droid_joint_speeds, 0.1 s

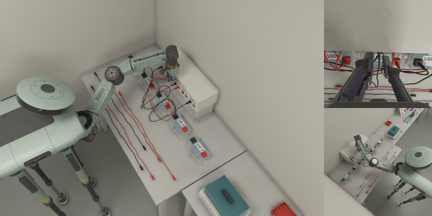R joints -36 112 85 57 -106 -105 -25, 846 63 203, 0 0 -100, 3 -100 0, 19. Torso joints 590. Base. Camera 164 -962 1669, 29 49 -82, 86 -52 0

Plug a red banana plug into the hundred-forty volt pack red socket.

[-0.65, 0.26, -0.03, 0.69, -0.43, 0.08, -0.70, 0.84, -0.012, 0.000, 0.000, 0.00]
